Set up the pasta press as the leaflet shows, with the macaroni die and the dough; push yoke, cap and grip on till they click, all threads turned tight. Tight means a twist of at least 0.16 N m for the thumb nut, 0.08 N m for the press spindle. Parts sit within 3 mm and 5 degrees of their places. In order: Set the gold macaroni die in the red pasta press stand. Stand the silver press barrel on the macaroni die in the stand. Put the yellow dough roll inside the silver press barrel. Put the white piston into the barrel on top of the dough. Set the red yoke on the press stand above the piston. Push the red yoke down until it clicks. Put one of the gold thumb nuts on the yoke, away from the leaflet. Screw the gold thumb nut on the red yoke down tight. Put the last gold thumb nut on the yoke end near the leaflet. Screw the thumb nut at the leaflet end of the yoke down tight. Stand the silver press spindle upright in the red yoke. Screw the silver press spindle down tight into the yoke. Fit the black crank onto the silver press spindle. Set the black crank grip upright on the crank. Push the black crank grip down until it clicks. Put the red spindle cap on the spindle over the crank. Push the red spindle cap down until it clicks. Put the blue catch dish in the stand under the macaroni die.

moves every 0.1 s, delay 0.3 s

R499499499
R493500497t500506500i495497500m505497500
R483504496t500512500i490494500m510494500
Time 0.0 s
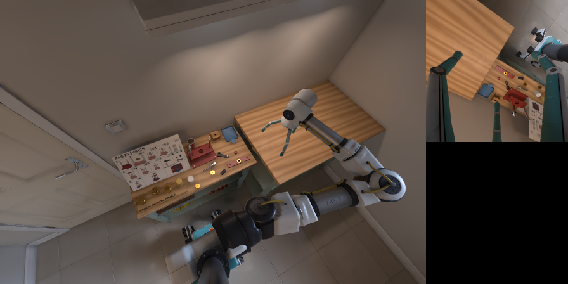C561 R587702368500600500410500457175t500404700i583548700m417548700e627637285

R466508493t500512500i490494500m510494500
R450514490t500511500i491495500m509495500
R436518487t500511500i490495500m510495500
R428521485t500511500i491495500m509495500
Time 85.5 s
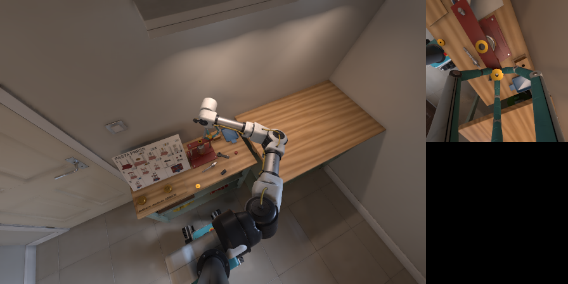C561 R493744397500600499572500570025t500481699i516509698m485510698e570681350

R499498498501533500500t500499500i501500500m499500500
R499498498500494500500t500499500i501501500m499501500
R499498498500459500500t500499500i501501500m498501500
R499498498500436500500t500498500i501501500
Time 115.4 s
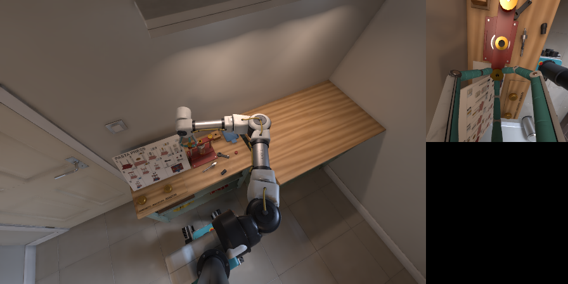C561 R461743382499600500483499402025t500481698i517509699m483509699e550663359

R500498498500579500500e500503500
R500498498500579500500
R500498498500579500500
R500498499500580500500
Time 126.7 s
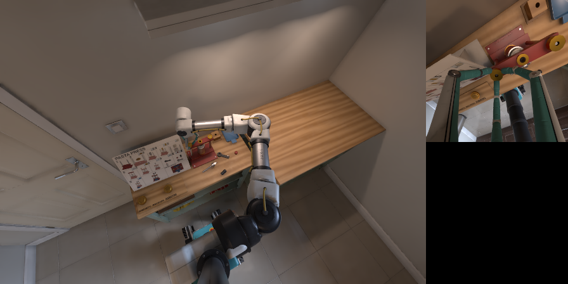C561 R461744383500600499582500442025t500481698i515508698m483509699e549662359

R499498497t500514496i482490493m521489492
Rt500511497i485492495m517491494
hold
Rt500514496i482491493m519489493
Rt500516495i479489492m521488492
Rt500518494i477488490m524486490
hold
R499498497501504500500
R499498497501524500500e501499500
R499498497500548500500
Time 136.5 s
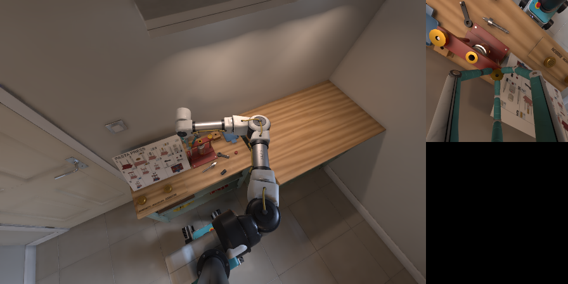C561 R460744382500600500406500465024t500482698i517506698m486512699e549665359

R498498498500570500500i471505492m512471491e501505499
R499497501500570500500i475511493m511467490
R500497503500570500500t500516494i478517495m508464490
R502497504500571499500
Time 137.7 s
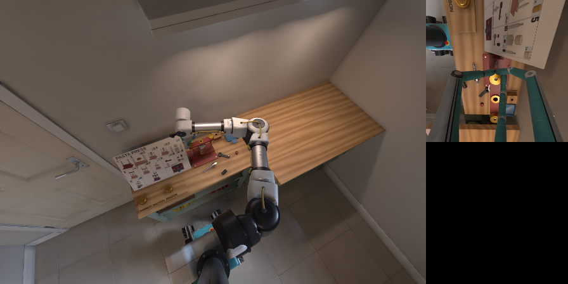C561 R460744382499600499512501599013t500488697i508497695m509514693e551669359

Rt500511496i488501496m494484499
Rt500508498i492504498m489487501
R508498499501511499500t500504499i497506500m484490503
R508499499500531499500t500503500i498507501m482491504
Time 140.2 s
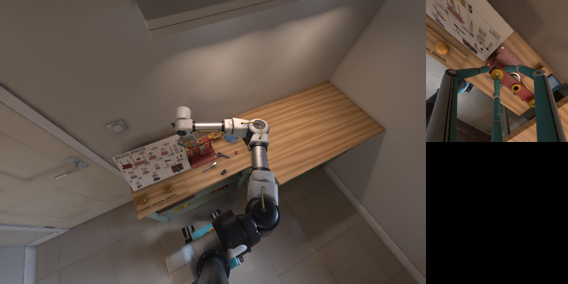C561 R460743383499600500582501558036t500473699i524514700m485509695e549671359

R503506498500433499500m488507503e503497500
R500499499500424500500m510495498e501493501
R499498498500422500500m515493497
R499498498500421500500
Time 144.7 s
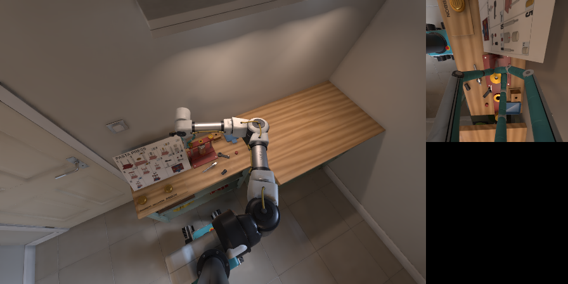C561 R460744382499600500522500598016t500485699i511496697m510514693e551669359

R506502497500539499500t500504499i497504500m479495506
Rm480497506
R504503495499510499500t500504499
Rt500503500i495504500
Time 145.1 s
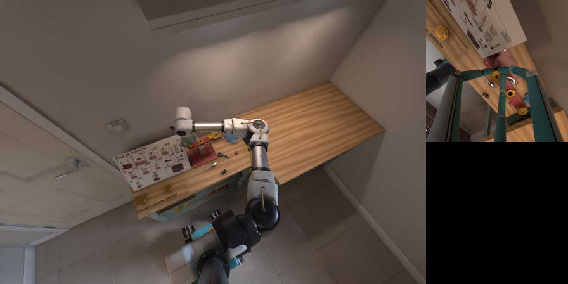C561 R460743383499600500573501568017t500483700i514501699m509510693e550671358

Rt500504499i494503499m489501505
Ri494502499
Ri494503499m489501505
Rt500502499i496502499m491500503
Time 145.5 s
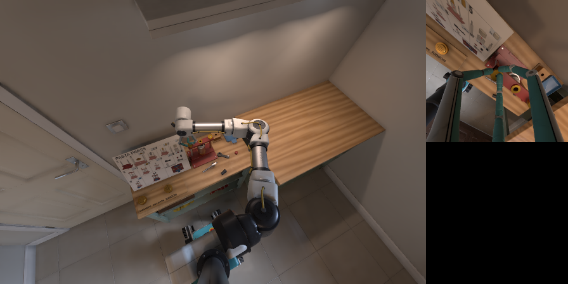C561 R460743383499600500581501558014t500483700i515501699m503506694e550671358

Rt500501500i499501500m497500501
Rt500499500i501500500m499500500
Rt500499500i501501500m498501501
Rt500498500i501502500m497502501
R502502498500499499500t500498500i501503500m495502502
R502502498t500495500i503506500m487505504
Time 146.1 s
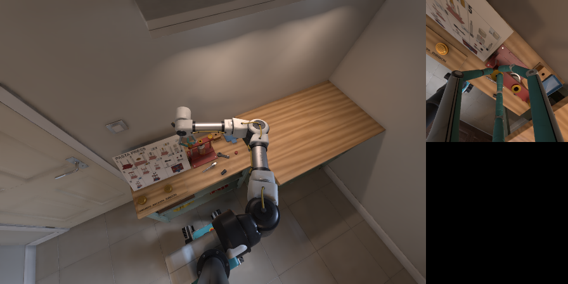C561 R460743383499600500582501558017t500482700i518500699m504506693e550671358

Rt500491500i507511500m473509507
Rt500494499i505511500m466512508
Ri502507500m464512508
Rm466511507
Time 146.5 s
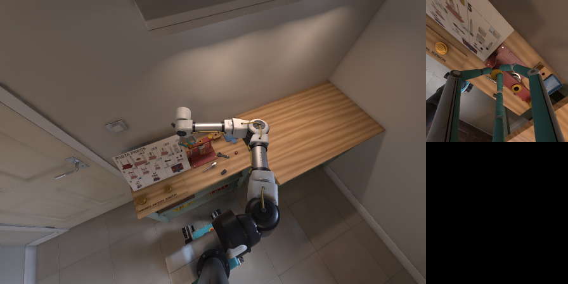C561 R460744383499600500581500558021t500477700i521505699m502506692e549671358

Ri499500500m466510507
R503505495499495499500i499500500m465509507
R503506495499475499500m467508507
R500501498500451500500m507497500
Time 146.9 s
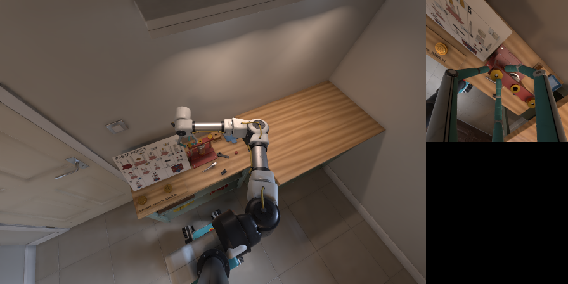C561 R460743383499600501581500558036t500473699i524514699m487512695e549671358

R499499498500433500500m520494498e501494501
R499498498500425500500m521494497
R499498499500422500500
R500499499500421500500e501492501
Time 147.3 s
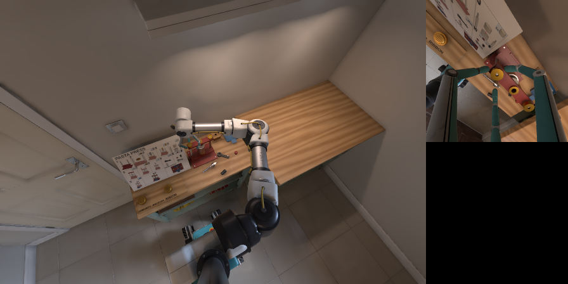C561 R460745382500600500559500581053t500473699i524514699m461518702e549671358

R500499499500421500500
R500499498500420500500
R499499498500420500500
R499498499500420500500e500494501
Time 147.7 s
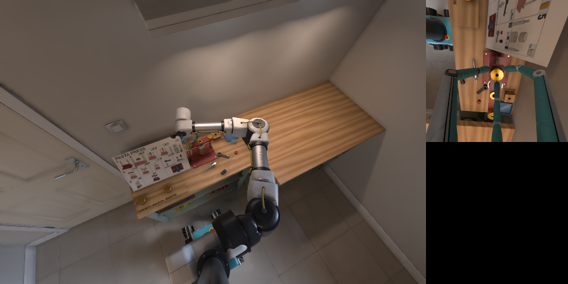C561 R460744382500600500477500597042t500473699i524514699m476514699e549668358

R499498499500420500500
R500499499500421500500
R500499498500421500500e503495500
R500499498500424500500t500502500i498499500m502499500
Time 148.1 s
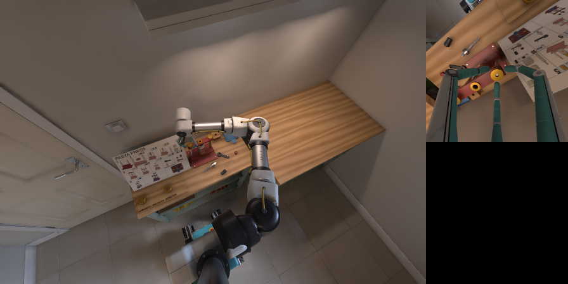C561 R460744382500600500410500544042t500473699i524514699m476514699e549666359

R499498498500443500500t500508500i493496500m507496500
R499499498500465500500t500511500i490494500m510494500
Rt500502500i499499500m501500500
Rt500504498i494497498m505497498
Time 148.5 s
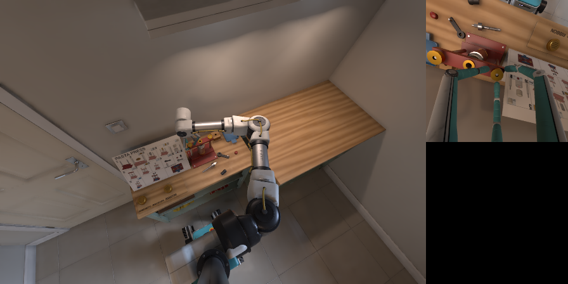C561 R460744382500600500408500460040t500474699i523513699m477513699e549665359

Rt500512495i485492494m515492494
R499499499500499500500t500520493i476486490m524486490
hold
hold
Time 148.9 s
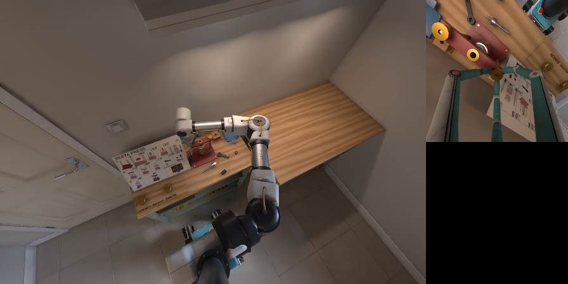C561 R460744382500600500418500442028t500479699i517510699m482510699e549665359

hold
R499498498501521500500e501499500
R499498498501543500500
R499498498501560500500
R499498499500566500500t500514496i479493493m517487493
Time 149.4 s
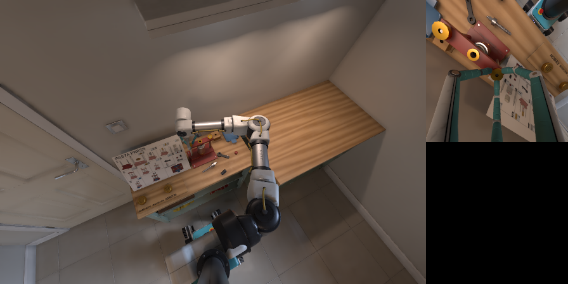C561 R460744382500600500418500442025t500481698i516509699m484509698e549665359

R499498499500568500500t500511497i480499494m512484494e502504499
R499498499500569500500t500514496i476502493m511479493
R499498499500570500500t500517495i472505492m509473492
R500498501500571500500t500517494i474511493m510468490e502505499
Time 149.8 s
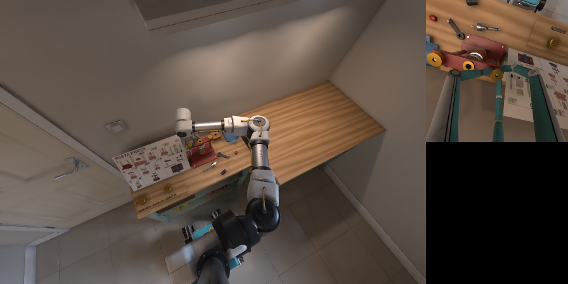C561 R460745382500600500400500501025t500481698i518501698m489516698e549666359

R501498503500571500500i477512494m508466491
R503498503501571499500t500521493i478508494m509464490
R506498504501571499500i481510495e504503499
R507498504501568499500t501519494i481512496m504465492e504503499
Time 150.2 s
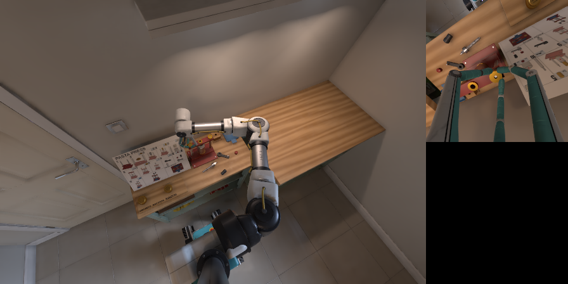C561 R460745381499600499429500570018t500484697i510500696m493518697e549668359

R509498504500551499500t500515495i483497493m510477493e502500500
R511498501500532499500e502500500
Re502499500
Ri483496494m501481496
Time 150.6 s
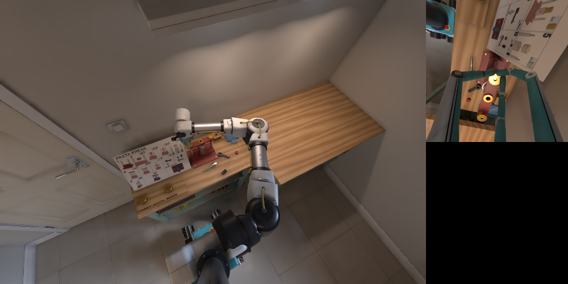C561 R460745382499600500496500600009t500489696i506502695m504515695e551669359

Rt500514496i484498495m498482497
Rt500513497i486499496m496483498
Rt500511497i488500496m494485499
Rt500509498i490502498m491487501
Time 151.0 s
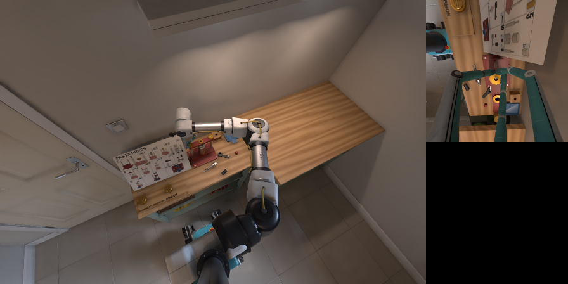C561 R460745382499600500515500599012t500487697i508497695m509513693e551669358

R509498499500512499500t500505499i496505500m485490503
R509499499500532499500t500503500i498506501m483491504
R509500499500550499500t500502499i498507500m482492504
R508500499500561499500t500502500i499508501m479493505
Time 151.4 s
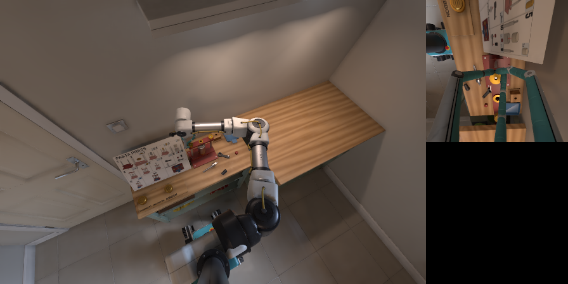C561 R460744382499600500518500598014t500486698i509498697m509513693e551669359

R507500498500555498500t500501500i499509501
R506501497499539499500t500505499i495501499m479496507
R504503497499521499500t500510497i488496496m489500505
Rt500514495i481493493m503500500
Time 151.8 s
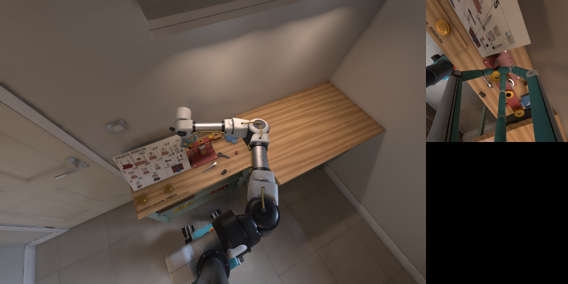C561 R461743383499600500569500573016t500482700i515502699m506508692e551671358

Rt500516494i478492491m508499498
Rt500512496i482494493m507500498
Ri485500496m497492500
R505504497500500498500t500508498i485500496m495492501
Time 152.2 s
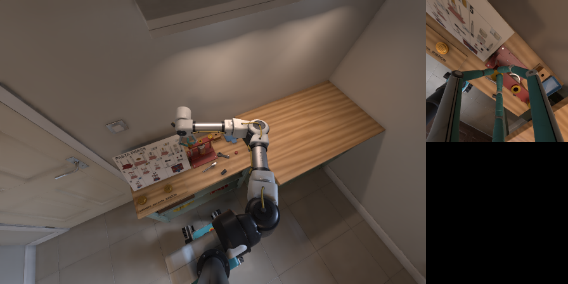C561 R460743383498600500581501559009t500488697i513499697m504507693e550671358

hold
Rt500507499i486501497m499499501
Rt500505499i489499497m498500501
Rt500500501i494503499m493503502
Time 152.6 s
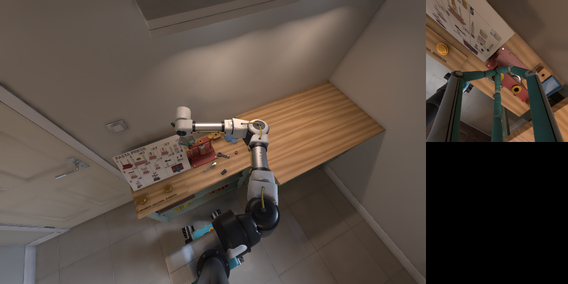C561 R460743383499600501581501558003t500490697i512498697m501501694e550672358

Rt500490501i505508501m483508504
Rt500484502i512513502m477512505
Rt500483502i513514502m478512505
Ri509513502m477514506
Rt500498501i502505501m473516508
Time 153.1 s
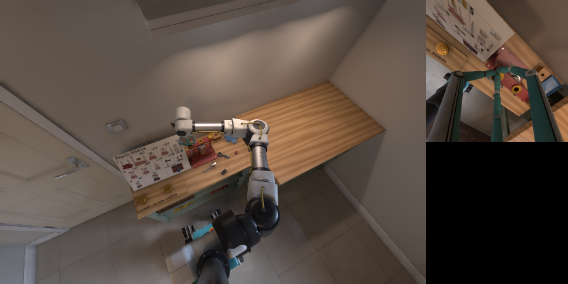C561 R460743383499600501581501558011t500485698i515500697m496503694e550671359

Ri499501500m471518508
R503504497499496499500t500501500m472517507
R503506498499475499500m473516507e502498500
R503506498499451499500e501494501
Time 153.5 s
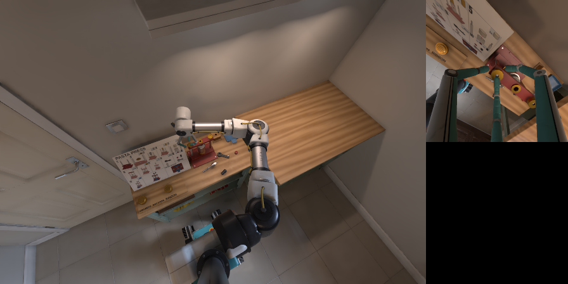C561 R460743383499600501581500558035t500472700i525515700m487507695e549671359

R501500499500433500500m508495499e502492501
R499498498500425500500m515491498
R499498497500422500500m514492498
R499499498500421500500m507496499e501493501
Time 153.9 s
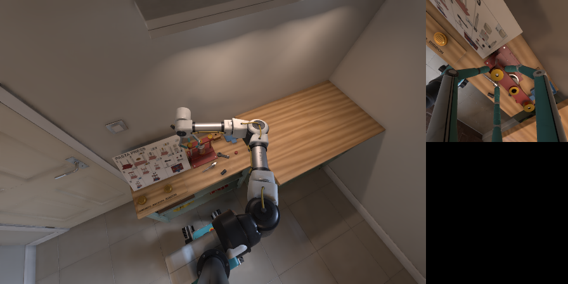C561 R461744382500600499559500580055t500473699i524514699m460523702e549670358

R499499498500420500500
R500499498500420500500
R500499498500420500500
R499498499500420500500e501492501
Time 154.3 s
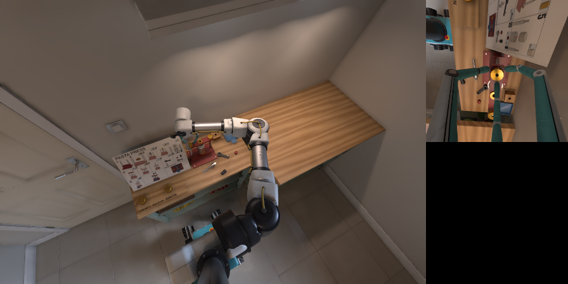C561 R460744382500600500477500597042t500473699i524514699m476514700e549668358

R499498499500420500500
R499498499500420500500
R500499499500421500500
R500499499500424500500t500503500i498499500m503498499e502495500
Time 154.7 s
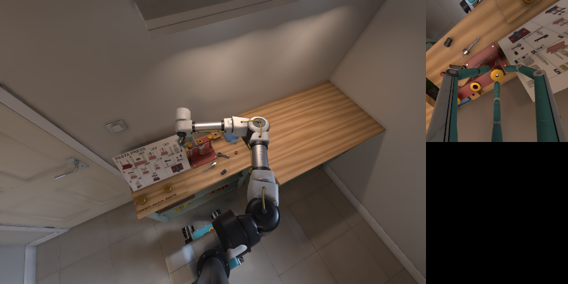C561 R460744382500600500410500544042t500473699i524514699m476514700e549666359

R500499498500443500500t500508500i493496500m508495499
R499499498500465500500t500512500i490494500m510494500
Rt500501500i499499500m501500500
Rt500505498i495497498m506497498
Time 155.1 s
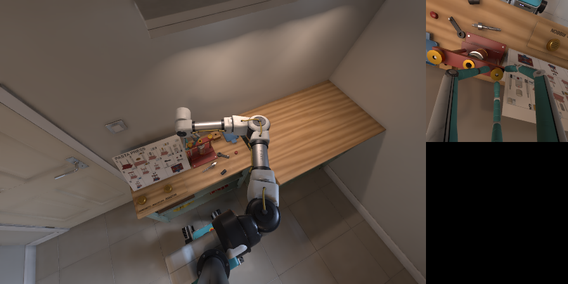C561 R460744382500600500408500460039t500475699i523513699m478513699e549664359

Rt500513495i486492494m517491493
Rt500520492i477487490m525486489
hold
hold
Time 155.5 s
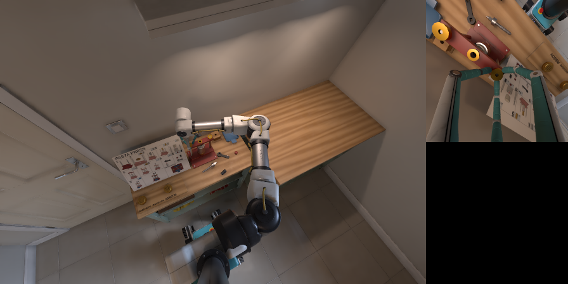C561 R460744382500600500419500442028t500479699i517510699m483510699e549664359

R499498498500521500500t500518494
R499498498500543500500
R499498498500560500500
R499498498500566500500t500514496i480494494m517487493e500502500
R499498498500568500500t500512497i481500495m512484494
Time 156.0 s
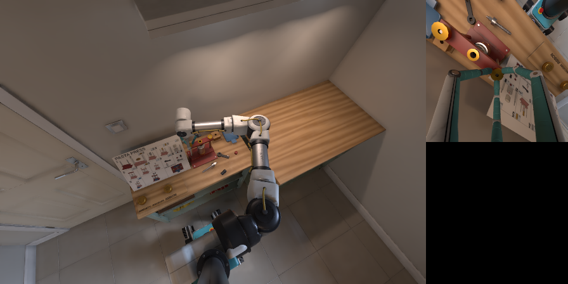C561 R460745382500600500413500451025t500481698i517508698m484510698e549665359

R499497498501569500500t500514496i477503494m511478493
R499497499501570500500t500517495i474506493m511473492
R500497502501570500500t500517494i476511494m511468490
R502498503500571500500i480506494m509466490e502505499
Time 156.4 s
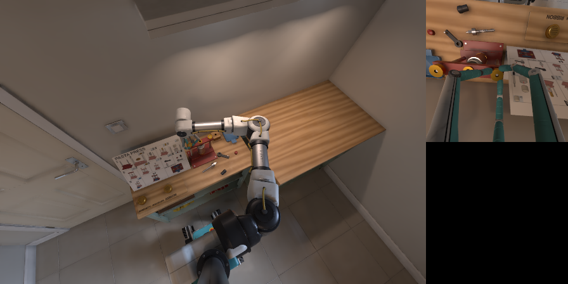C561 R460745382500600499402500520024t500481698i517499697m490517698e549666359

R503498503500571500500t500518494i481508495
R506498504500571499500t501519494i482509496m509464490
R507498503500568499500t501520494i484505496m504466492e503503499
R508498501500551499500t500518494i485489493m508480493
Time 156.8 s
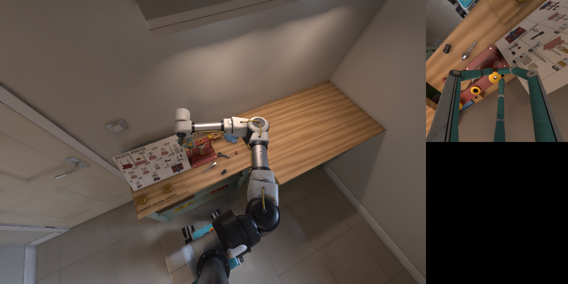C561 R460745381500600500443500582017t500484697i510499695m495518697e550668359

R510498500500532499500
R510498499501516499500
Ri482496493m498482497
Ri483496494m499481497
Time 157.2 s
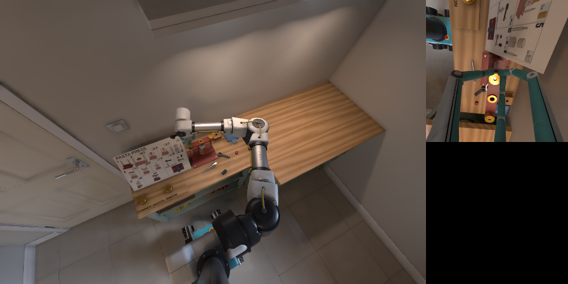C561 R460745382499600499507501600012t500487697i509501696m506514694e551669358

hold
hold
R508498500500521499500
R508498500500542499500
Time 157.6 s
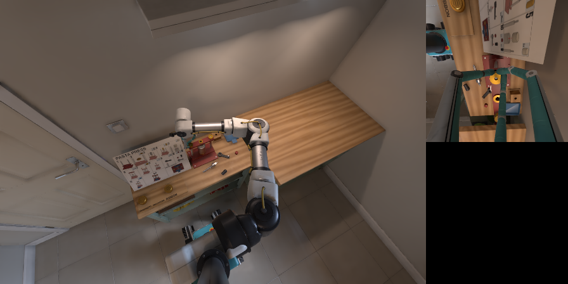C561 R460745382499600500516500599014t500487697i510500696m509514693e551669358

R508498499500558499500
R508498499500561499500e501505499
R507499500500548499500t500518495i482501495m497488500e500502500
R506501502500530499500t500515497i488506499m498493501
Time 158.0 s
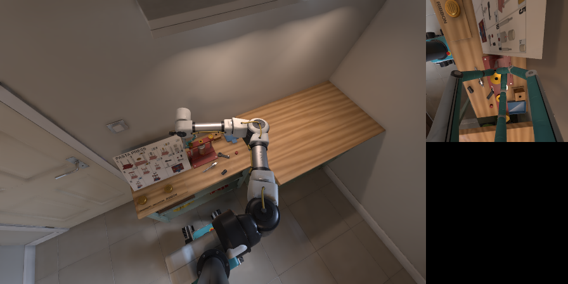C561 R460745382499600500541501591015t500487697i510497695m514511691e551671358

R505501503500515499500t500513497i491508500m496495502
Rt500509498i495510502m491497504
Rt500506498i498512502m488499504
Rt500504499i500513503m486501505
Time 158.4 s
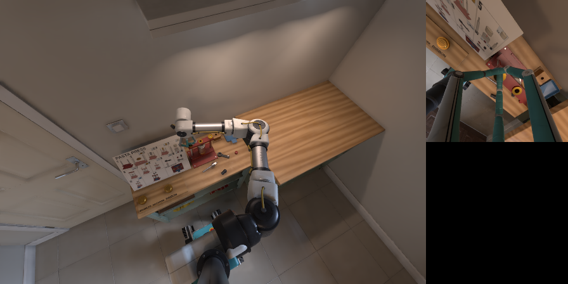C561 R460744382499600500579501561009t500489698i505490693m510502691e551671359

Rt500504499i501514503m486502505
Rt500503500i502515504m486503506
Rt500501500i506509504m486504506
R505503502t500496500i511512505m482507506
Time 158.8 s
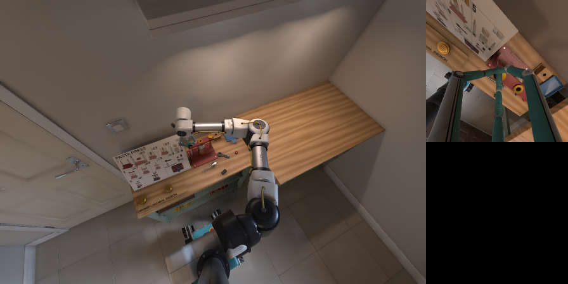C561 R460743382499600500581501559007t500487699i507491694m505502692e550671359

Rt500489500i517515505m477510506
R505503501t500488500i517516504m476512506
Ri515516503m476513506
Ri502511501m476515507
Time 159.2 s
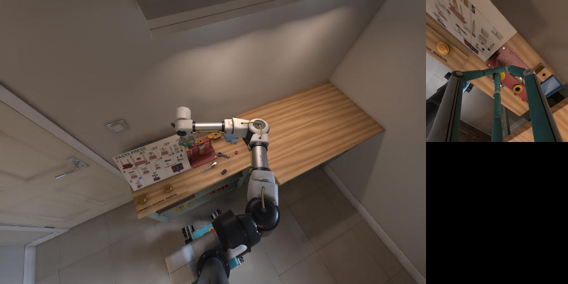C561 R460743383499600500581501558012t500482699i514495696m497502694e550670359

Ri497506500m475517507
Rm475517507
R502505498500486499500m475516507
R502506498500463499500
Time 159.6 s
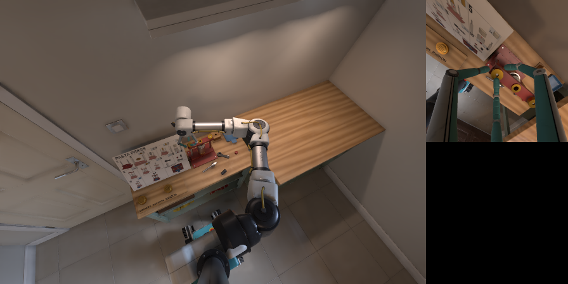C561 R460742383499600500581501558035t500473700i525514700m486507695e550670359

R500500499500441500500m507496499
R499498498500428500500m514492498e500493501
R499498498500423500500m513492498
R499498498501421500500
